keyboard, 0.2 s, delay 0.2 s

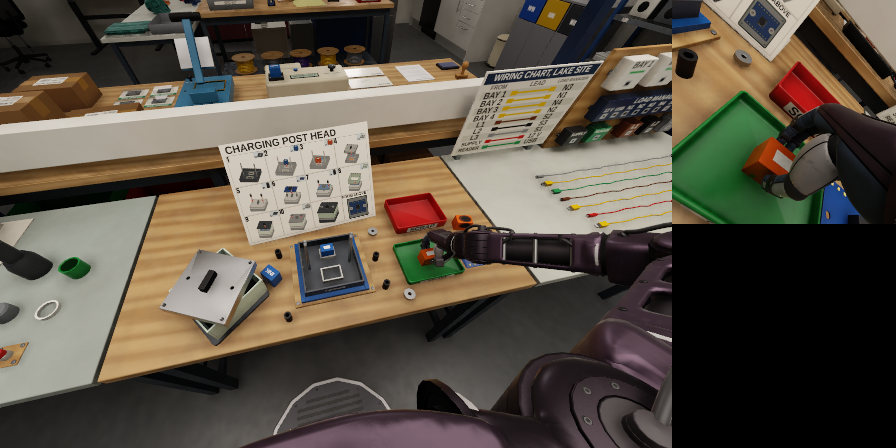R 266 602 369, 0 100 0, -21 0 98, 29, tips 13 17 105, 20 59 106, 6 60 105, -9 34 55, -18 33 50. Base. Head -13 52. Camera 641, 0 78 62, 100 0 0

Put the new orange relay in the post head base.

> a1 r19 s1 x18 thumb 0 4 -1 index 0 -3 -1 middle 0 -3 -1 ring 0 0 -1
